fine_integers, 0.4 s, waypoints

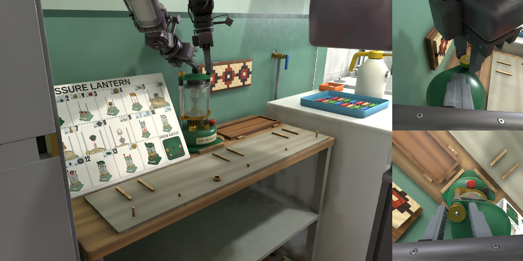R 584 -27 274, -8 -9 -99, -76 65 0, 33. L 586 38 291, 21 -85 -49, -97 -23 0, 0. Base. Camera -243 740 433, 72 -61 -33, -65 -76 0
58366,-2740,27439,12643,-27485,757,3268,58640,3771,29058,17896,-14124,10477,0,0,0,0

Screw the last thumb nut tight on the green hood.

58399,-2863,27402,23921,-19036,1473,3268,58492,3822,28615,17997,-14145,10347,0,-33,42,1
